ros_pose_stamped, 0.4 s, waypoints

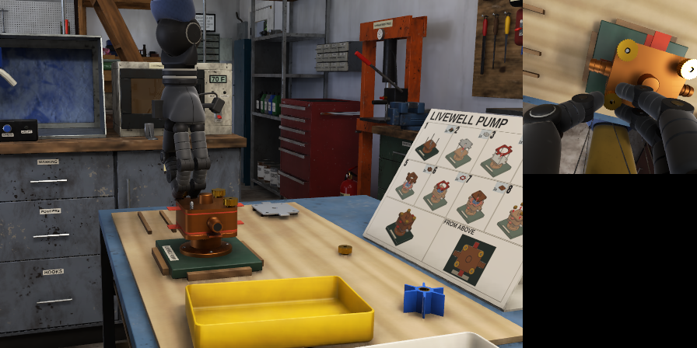R 532 72 135, 1 -1 -100, 3 -100 1, 13, tips 0 -18 176, 15 17 177, -15 17 177. Base. Camera 152 -927 331, 47 87 -16, 88 -47 1
pose: {position: {x: 0.5319, y: 0.0720, z: 0.1349}, orientation: {x: 1.000, y: 0.016, z: 0.003, w: 0.003}}
gripper: {position: 0.0128}
thumb: {thumb_x: 0.0000, thumb_y: -0.0183, thumb_z: 0.1762}
index: {index_x: 0.0152, index_y: 0.0165, index_z: 0.1773}
middle: {middle_x: -0.0152, middle_y: 0.0174, middle_z: 0.1772}
base: {forward: 0.0000, left: 0.0000, turn_left: 0.000}

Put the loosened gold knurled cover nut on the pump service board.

pose: {position: {x: 0.5300, y: 0.0717, z: 0.1364}, orientation: {x: 0.919, y: 0.395, z: 0.003, w: 0.000}}
gripper: {position: 0.0001}
thumb: {thumb_x: 0.0000, thumb_y: -0.0138, thumb_z: 0.1748}
index: {index_x: 0.0152, index_y: 0.0150, index_z: 0.1768}
middle: {middle_x: -0.0152, middle_y: 0.0162, middle_z: 0.1767}
